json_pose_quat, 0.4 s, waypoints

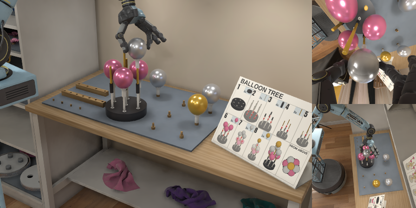R 716 -66 351, -14 -40 -90, 94 -34 0, 84, tips 0 -56 176, 30 120 161, 0 51 178, -30 120 161. Camera -535 -1323 910, 67 61 -43, 68 -74 0
{"arm": {"position": [0.716, -0.066, 0.351], "rotation": [0.126, 0.799, 0.560, -0.178], "gripper": 0.084, "thumb": [0.000, -0.056, 0.176], "index": [0.030, 0.120, 0.161], "middle": [0.000, 0.051, 0.178], "ring": [-0.030, 0.120, 0.161]}}

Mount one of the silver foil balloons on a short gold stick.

{"arm": {"position": [0.715, -0.067, 0.342], "gripper": 0.081, "thumb": [0.000, -0.055, 0.176], "index": [0.030, 0.121, 0.160], "middle": [0.000, 0.049, 0.178], "ring": [-0.030, 0.121, 0.160]}}
